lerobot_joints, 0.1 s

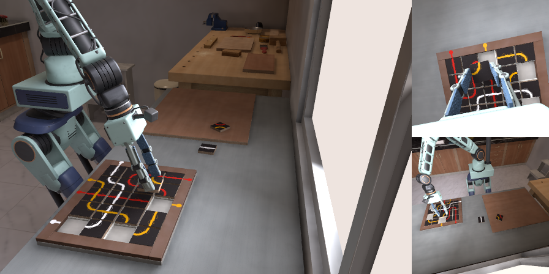R joints 67 46 27 91 -6 34 -49, 488 -397 85, 33 3 -94, 8 -100 -1, 54. Torso joints 356. Base. Camera 761 -1087 573, -17 88 -45, 98 19 2
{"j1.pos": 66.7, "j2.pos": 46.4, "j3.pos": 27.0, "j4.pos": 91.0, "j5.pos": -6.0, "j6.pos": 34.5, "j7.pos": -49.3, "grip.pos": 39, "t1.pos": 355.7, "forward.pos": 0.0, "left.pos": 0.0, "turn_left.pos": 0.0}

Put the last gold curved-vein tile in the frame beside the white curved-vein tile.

{"j1.pos": 69.5, "j2.pos": 51.5, "j3.pos": 26.5, "j4.pos": 81.8, "j5.pos": -6.0, "j6.pos": 38.9, "j7.pos": -52.6, "grip.pos": 34, "t1.pos": 355.7, "forward.pos": -0.1, "left.pos": -0.1, "turn_left.pos": 0.0}
